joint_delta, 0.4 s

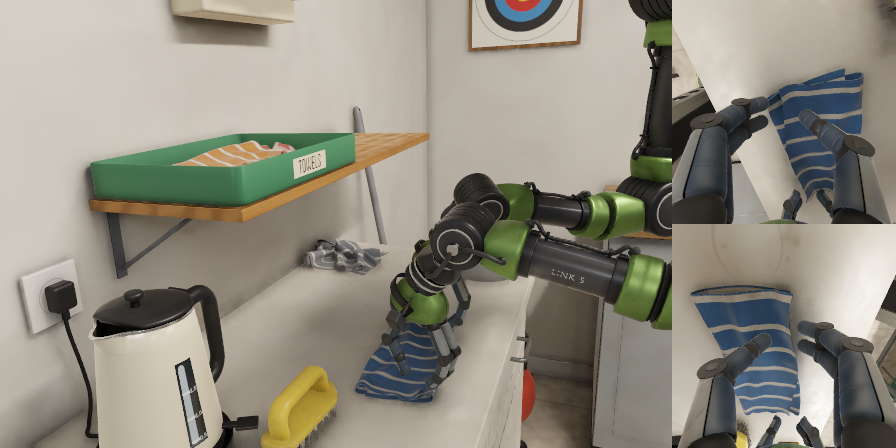R joints -39 -4 107 -20 -68 -149, 425 13 43, 0 0 -100, -99 -17 0, 28, tips 0 -23 145, 12 23 147, -12 22 147. L joints -2 -20 122 7 -62 169, 400 198 44, 0 1 -100, 98 -22 0, 33, tips 0 25 145, 12 -25 146, -12 -25 146. Torso joints 760. Base. Camera 164 905 482, 44 -86 -26, -89 -44 -5

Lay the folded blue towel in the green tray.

R499498500496504501497t500501500i500497500m500498501 L493493502497510506503t500502501i500499501m500499501 B500500500
